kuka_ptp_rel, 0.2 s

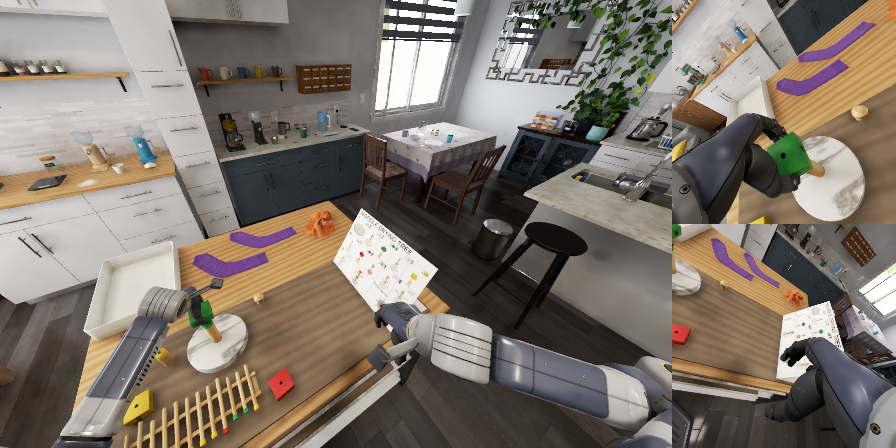R joints 58 66 -99 136 35 -83 60, 364 -121 1192, 0 0 -100, 97 26 0, 70, tips 15 5 125, 24 90 126, 6 89 125, -10 40 66, -22 39 60. L joints 78 38 -76 93 15 -70 41, 499 415 1077, 2 -2 -100, -81 -58 -1, 51, tips 15 -14 124, 24 -80 126, 7 -80 125, -10 -43 56, -22 -42 51. Torso joints 832. Base. Head 0 37. Camera 120 1 1707, 79 0 -61, 0 -100 0

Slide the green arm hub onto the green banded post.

R: GRIP(69.5)
L: PTP_REL {A1 0.47, A2 -1.27, A3 -0.63, A4 -1.07, A5 -1.37, A6 1.81, A7 0.09}
L: GRIP(36.5)
